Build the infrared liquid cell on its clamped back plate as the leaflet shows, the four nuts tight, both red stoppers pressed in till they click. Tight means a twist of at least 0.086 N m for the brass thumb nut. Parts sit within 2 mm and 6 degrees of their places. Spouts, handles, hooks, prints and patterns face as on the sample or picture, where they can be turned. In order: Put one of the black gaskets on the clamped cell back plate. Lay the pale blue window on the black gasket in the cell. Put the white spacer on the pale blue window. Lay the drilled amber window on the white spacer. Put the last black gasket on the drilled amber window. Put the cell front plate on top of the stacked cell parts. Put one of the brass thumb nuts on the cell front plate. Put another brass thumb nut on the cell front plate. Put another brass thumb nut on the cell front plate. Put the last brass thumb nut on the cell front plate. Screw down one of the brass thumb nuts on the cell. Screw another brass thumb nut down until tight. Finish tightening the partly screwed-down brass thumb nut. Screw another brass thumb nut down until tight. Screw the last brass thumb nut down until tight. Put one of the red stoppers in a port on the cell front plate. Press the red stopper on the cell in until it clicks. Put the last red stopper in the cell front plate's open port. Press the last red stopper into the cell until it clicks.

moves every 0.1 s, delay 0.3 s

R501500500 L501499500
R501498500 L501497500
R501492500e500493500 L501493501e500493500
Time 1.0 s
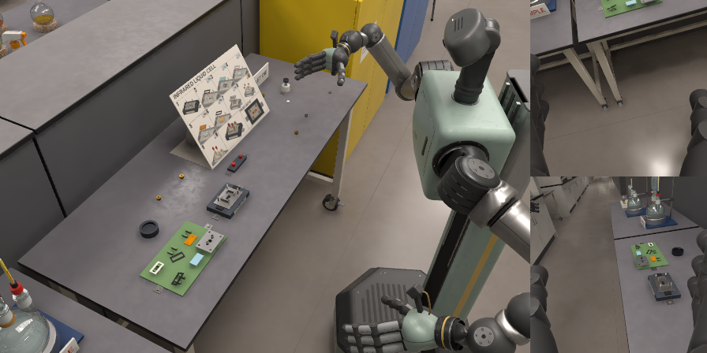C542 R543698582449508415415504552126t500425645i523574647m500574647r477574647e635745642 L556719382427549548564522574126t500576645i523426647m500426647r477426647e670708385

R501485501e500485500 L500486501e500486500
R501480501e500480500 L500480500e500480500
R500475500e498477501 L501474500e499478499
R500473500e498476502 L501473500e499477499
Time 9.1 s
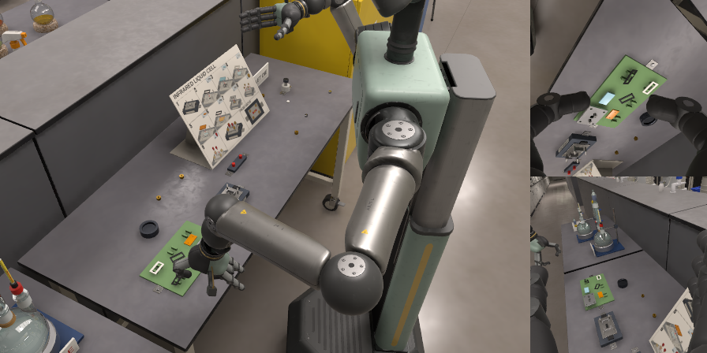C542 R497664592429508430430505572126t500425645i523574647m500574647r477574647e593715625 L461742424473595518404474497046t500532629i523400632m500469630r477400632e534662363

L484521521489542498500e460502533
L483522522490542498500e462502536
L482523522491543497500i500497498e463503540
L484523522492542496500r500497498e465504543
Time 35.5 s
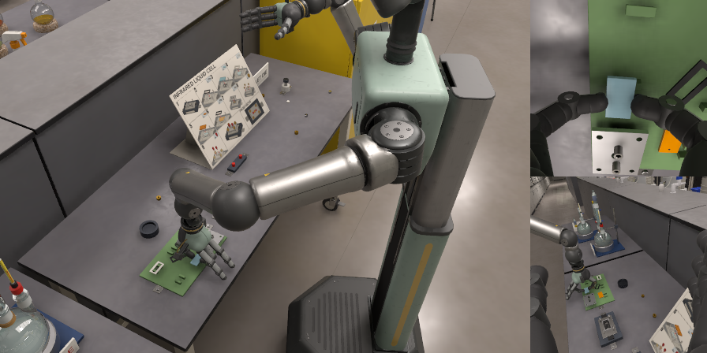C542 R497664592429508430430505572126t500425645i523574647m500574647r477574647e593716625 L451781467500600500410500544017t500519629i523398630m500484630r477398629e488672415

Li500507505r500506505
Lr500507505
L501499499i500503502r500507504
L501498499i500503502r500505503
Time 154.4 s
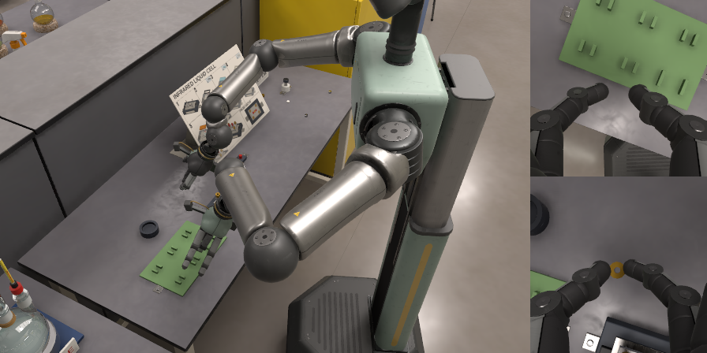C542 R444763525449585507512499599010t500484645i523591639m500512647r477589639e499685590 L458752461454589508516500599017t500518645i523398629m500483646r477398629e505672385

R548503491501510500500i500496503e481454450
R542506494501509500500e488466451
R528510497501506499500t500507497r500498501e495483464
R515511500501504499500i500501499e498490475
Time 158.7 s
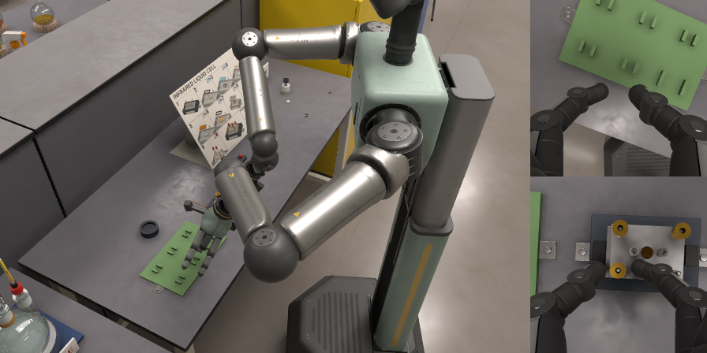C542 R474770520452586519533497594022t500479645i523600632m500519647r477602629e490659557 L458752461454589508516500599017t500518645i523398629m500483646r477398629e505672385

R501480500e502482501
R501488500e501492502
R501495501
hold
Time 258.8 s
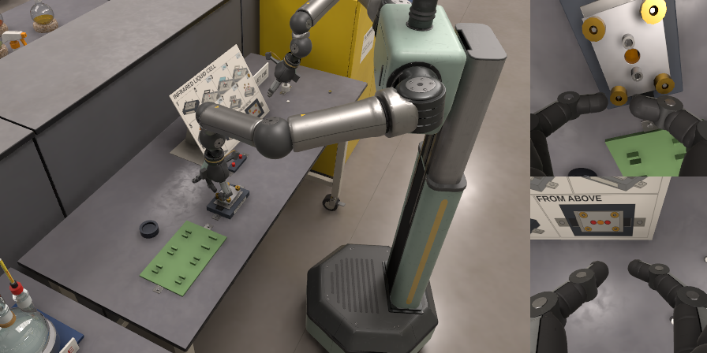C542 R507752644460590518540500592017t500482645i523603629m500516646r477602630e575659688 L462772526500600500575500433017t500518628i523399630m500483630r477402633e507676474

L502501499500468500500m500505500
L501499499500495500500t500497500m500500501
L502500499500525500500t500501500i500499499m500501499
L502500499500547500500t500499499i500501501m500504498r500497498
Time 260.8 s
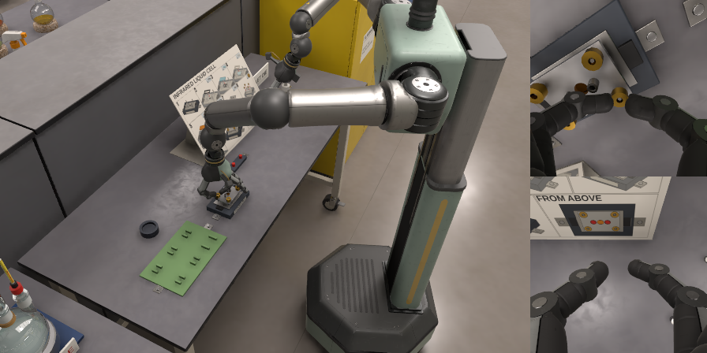C542 R507752644460590518540500592017t500482645i523603629m500516646r477602630e575658688 L462773526500600500408500462009t500515629i523413641m500488630r477410639e505659480

L501500499500557500500e499503501
L501500499500557500500e499502503
L501500499501557500500e499500502
L501500500501557500500e499501502
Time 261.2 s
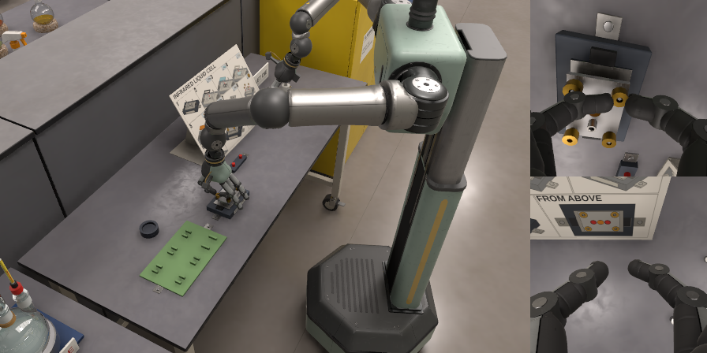C542 R507752644460590518540500592017t500482645i523603629m500516646r477602630e575659688 L462773525500600500410500544009t500515629i523413641m500488630r477411640e505659480

L501500500500556500500e499503503
L502500500500556501500e500503501
L502500500500557501500
L502500500500554500500e499493508
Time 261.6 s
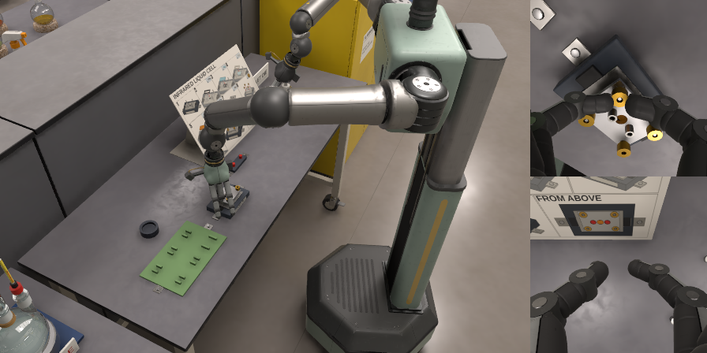C542 R507752644460590518540500592017t500482645i523603629m500516646r477602630e575658688 L462773525500600500475500597009t500515629i523413641m500488630r477411640e505658480

L502500500500533500500
L502500500500512500500r500501500
hold
Lr500501500
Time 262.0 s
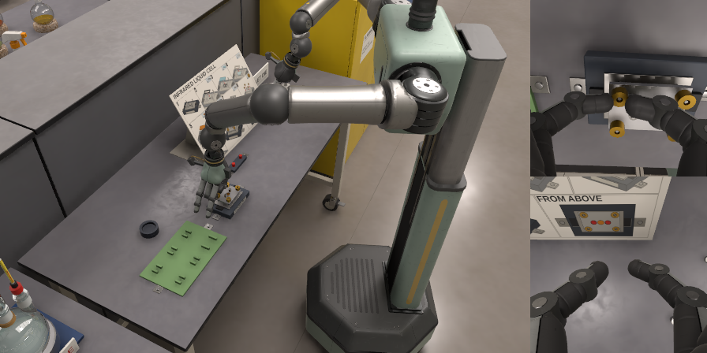C542 R507752644460590518540500592017t500482645i523603629m500516646r477602630e575659688 L462773525500600500554500584009t500515629i523413641m500488630r477411640e505657482

Lm500503499r500501501
L502499499501498500500t500499500m500501500r500500501
L502499499501492500500t500501500m500499500r500499500
L502498500500473500500e500511496
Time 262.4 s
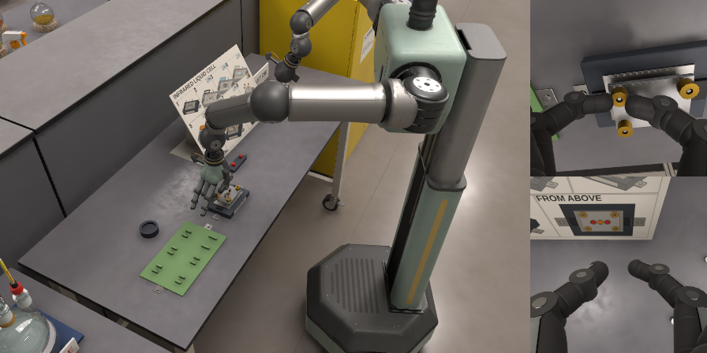C542 R507752644460590518540500592017t500482645i523603629m500516646r477602630e575658688 L462773525500600500563501578009t500514629i523413641m500488630r477412640e505656482

L502498499500454499500t500502500m500499500e499521491
L501498498500445499500t500502500m500499500
L501499498500443500500t500503500m500498499
L501499499499443500500i500493495r500493495
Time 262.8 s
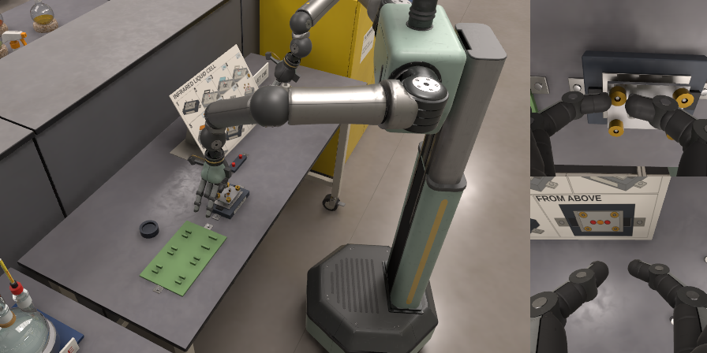C542 R507752644460590518540500592017t500482645i523603629m500516646r477602630e575659688 L462772526500600500539500592011t500515629i523413641m500486631r477412640e505658480

L501499499500442500500i500489492m500498500r500491493
L500499499500444500500i500488491r500490493e501511499
L501500499500444500500i500490493r500492493
L501500500500443500500i500494495r500494495
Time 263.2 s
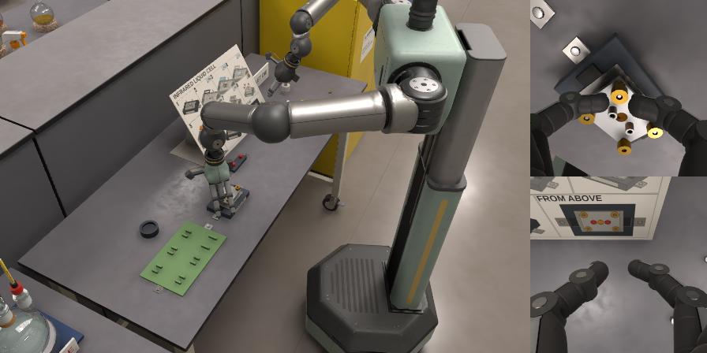C542 R507752644460590518540500592017t500482645i523603629m500516646r477602630e575659688 L462772526500600500456500590015t500517629i523410639m500484630r477409638e506666476

L501499498499443500500
L501499499499444500500
L502500499500444500500i500499499r500499499
L502499499500443500500e501508501
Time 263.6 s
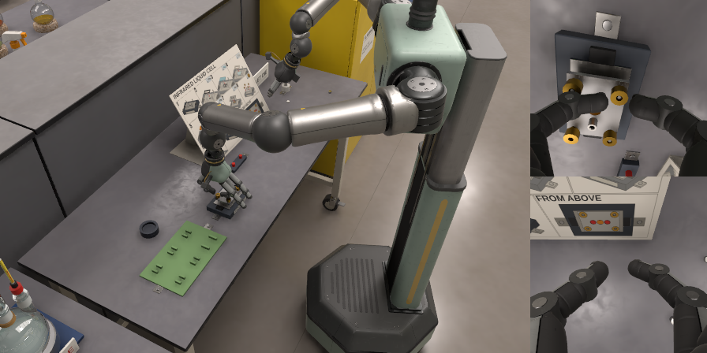C542 R507752644460590518540500592017t500482645i523603629m500516646r477602630e575659688 L462772526500600500403500525016t500518629i523399630m500484631r477399631e507671474

L501499499500444500500e500499502
L501499499500443500500
L501499499500444500500e500499502
L501499499500443500500
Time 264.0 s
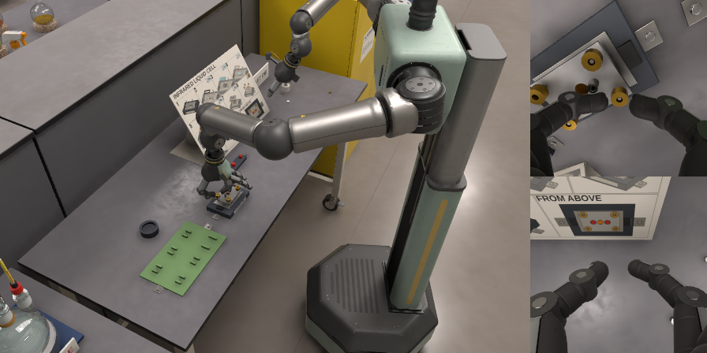C542 R507752644460590518540500592017t500482645i523603629m500516646r477602630e575659688 L462772526500600500424500435016t500518629i523398629m500484631r477398629e507676474

L501498499500443500500e499499503
L501500499500443500500e499498504
L501499499500443500500e500499502
L501499499500444500500e499500504
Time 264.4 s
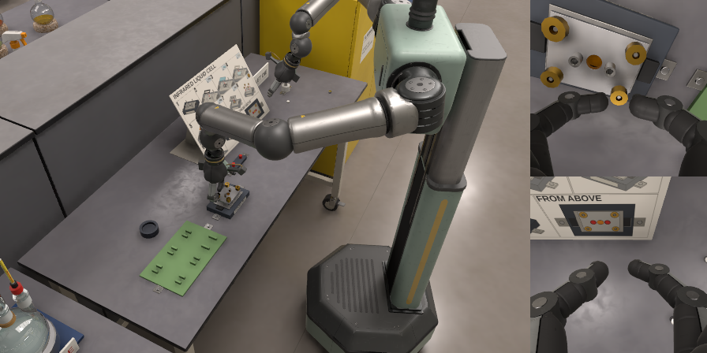C542 R507752644460590518540500592017t500482645i523603629m500516646r477602630e575659688 L462772526500600500488500401016t500518629i523398629m500484631r477398629e508676474

L501499499500444500500
L501499499500443500500e501502501
L502501498500443500500t500498500m500502500e500502502
L501501499500444500500t500495500m500505500
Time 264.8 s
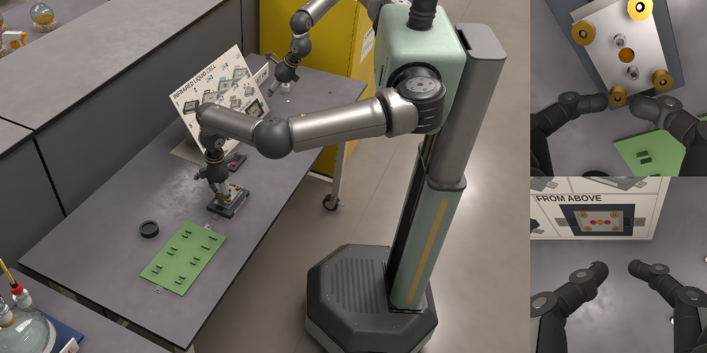C542 R507752644460590518540500592017t500482645i523603629m500516646r477602630e575659688 L462772526500600500566500425016t500518629i523398629m500484631r477398629e507676474

L502502499500447500500
L501500499500469500500t500496500m500505500
L501500499500496500500t500497500m500499500
L502500499500524500500t500499500m500499500e497493505
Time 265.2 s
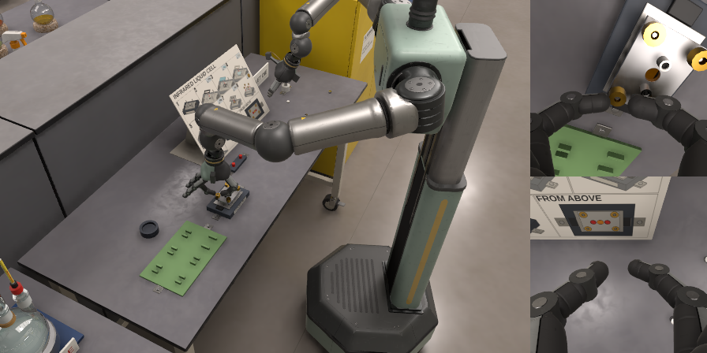C542 R507752644460590518540500592017t500482645i523603629m500516646r477602630e575659688 L462772526500600500600500501012t500516629i523398629m500486631r477398629e508678474

L502500499500546500500t500500499i500501501m500503498r500501501
L501500499501557500500t500500499i500504504m500506498r500505504
L501500499501558500500i500506505r500506505
L501499499500558501500t500499499i500506505m500505498r500506505e496487506
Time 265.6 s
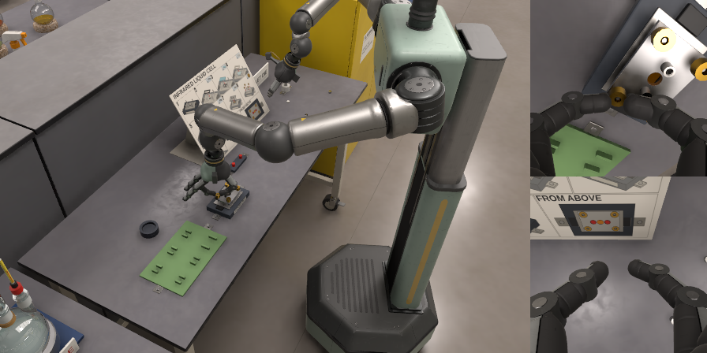C542 R507752644460590518540500592017t500482645i523603629m500516646r477602630e575659688 L462772526500600500600500494010t500513629i523398629m500486631r477398629e508679474

L502499499500557501500i500506505r500506505
L502500499500557500500i500507505r500507505
L502500499500557500500i500505504r500507505
L502499499501558500500i500502501e497485507
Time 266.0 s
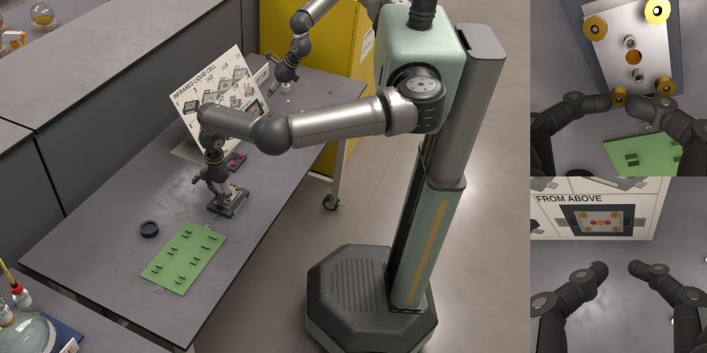C542 R507752644460590518540500592017t500482645i523603629m500516646r477602630e575659688 L462772526500600500560500420009t500514629i523404634m500487630r477404634e507673475

L502499499501558500500i500501501r500504503
L501499499500556500500i500500499m500504499
L501499499500556500500i500501501r500501501
L501499499500556501500i500499499r500500499e498485510
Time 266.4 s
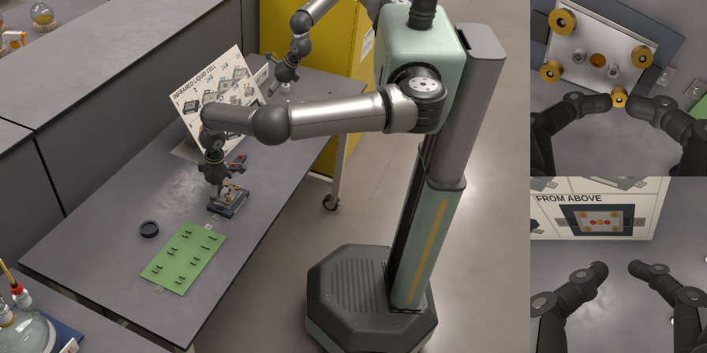C542 R507752644460590518540500592017t500482645i523603629m500516646r477602630e575659688 L462773526500600500468500405009t500515629i523408638m500488630r477411640e506666477

L501500499501557501500
L500500499500557500500
L500500499500554500500r500501501e499502504
L500500499500533501500
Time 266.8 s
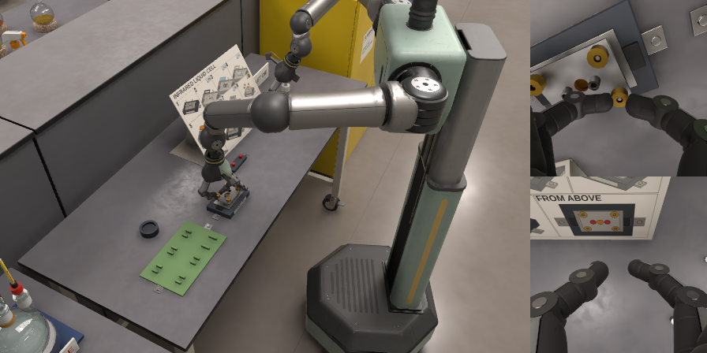C542 R507752644460590518540500592017t500482645i523603629m500516646r477602630e575659688 L462773526500600500413500451009t500515629i523410639m500488630r477413640e505661479

hold
L501500499500501500500
hold
Lt500496498i500496497m500505498r500499499
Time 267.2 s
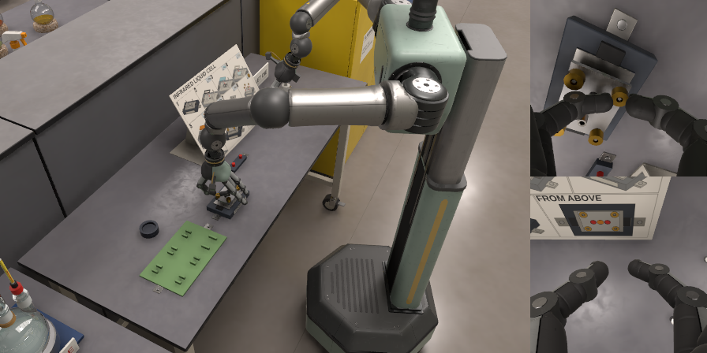C542 R507752644460590518540500592017t500482645i523603629m500516646r477602630e575659688 L462773526500600500401500511009t500515629i523410639m500488630r477413641e505659480

L501500499500502500500t500492496m500512494e500505501
L501500499500505500500t500488493i500497498m500518489r500501500e500508499
L501500499501512500500t500488492i500499499m500519488r500504502e500505499
L501500499501520500500t500487491m500520487r500505503
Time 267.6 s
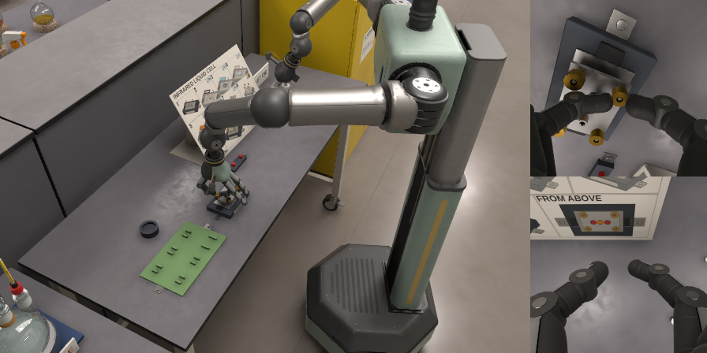C542 R507752644460590518540500592017t500482645i523603629m500516646r477602630e575659688 L462773526500600500401500512009t500515629i523410639m500488630r477413641e505659480

L501500499500524500500t500486491i500501501m500521486r500505503e499503503
L501500499500525501500i500504502m500522486r500505502
L501500499500525500500i500505503r500504502
L501500499500524500500e500502503
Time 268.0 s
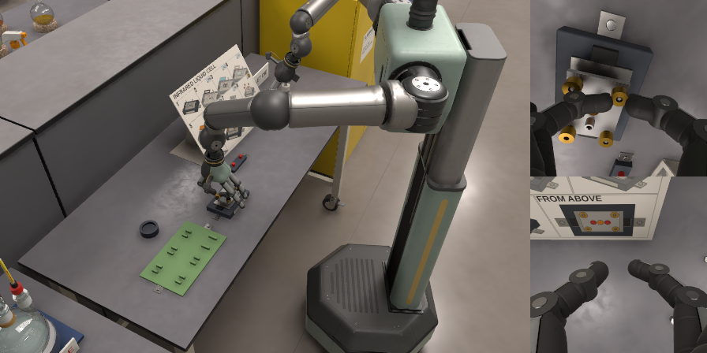C542 R507752644460590518540500592017t500482645i523603629m500516646r477602630e575658688 L462773526500600500406500533009t500515629i523409639m500488631r477417642e505660480

L501500499500524500500i500505503r500502501e500507500
L501500499500524500500
L501500499500525500500e499502503
L501500499500523500500
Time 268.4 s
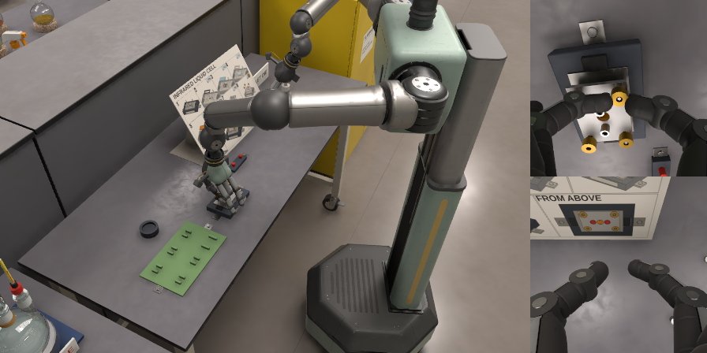C542 R507752644460590518540500592017t500482645i523603629m500516646r477602630e575658688 L462773526500600500424500565009t500514629i523413641m500488631r477421645e505660480

L501500499500514500500
hold
hold
L501500499501508501500
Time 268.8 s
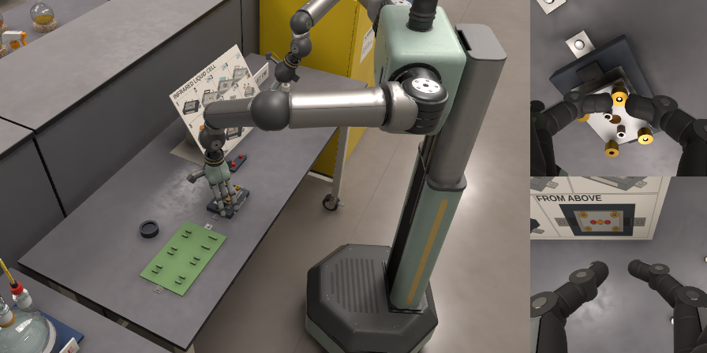C542 R507752644460590518540500592017t500482645i523603629m500516646r477602630e575659688 L462773525501600500451500587009t500514629i523417643m500488631r477422645e505660480

L501500499501517501500e501504498
L501500499500520500500
L501500500500520500500e499503503
L501500500500520500500
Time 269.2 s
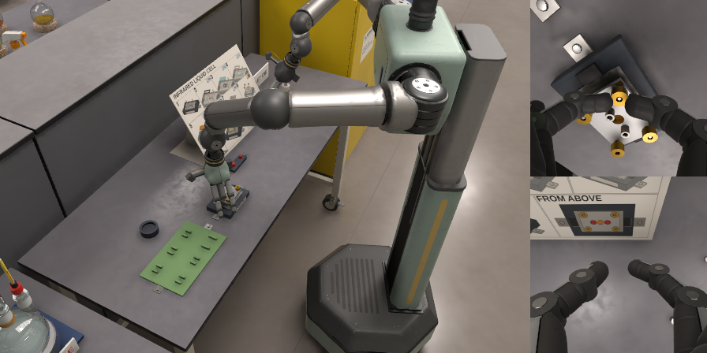C542 R507752644460590518540500592017t500482645i523603629m500516646r477602630e575659688 L462773525500600500460500592009t500514629i523417643m500488631r477422645e505659480

L501500500500520500500e499503503
L501500500500520500500
L501500500501519500500e499503501
L501500500500512500500
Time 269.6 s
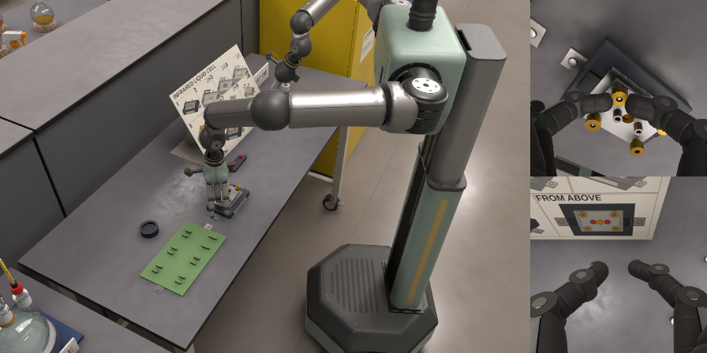C542 R507752644460590518540500592017t500482645i523603629m500516646r477602630e575659688 L462773525500600500489500599009t500514629i523417643m500488631r477422645e505660480

hold
hold
L501500500501507500500
L501500500501514501500e500501500
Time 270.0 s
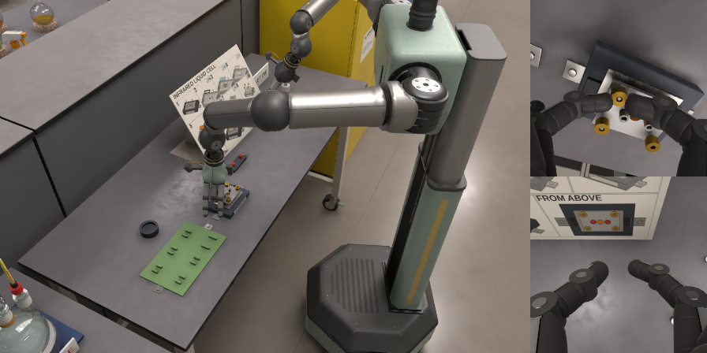C542 R507752644460590518540500592017t500482645i523603629m500516646r477602630e575659688 L462773525500600500511500599009t500514629i523417643m500488631r477422645e505660480

L501500500500516501500e499504501
L501500500500516500500
L501500500500510500500
hold
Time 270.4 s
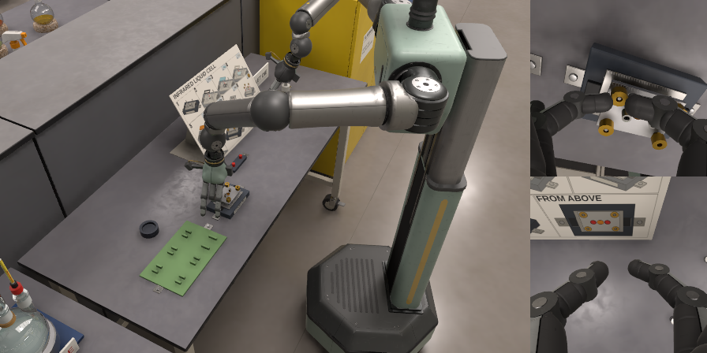C542 R507752644460590518540500592017t500482645i523603629m500516646r477602630e575658688 L462773525500600500526500596009t500514629i523417643m500488631r477422645e505660479

L501500500500501500500
hold
hold
L501499499
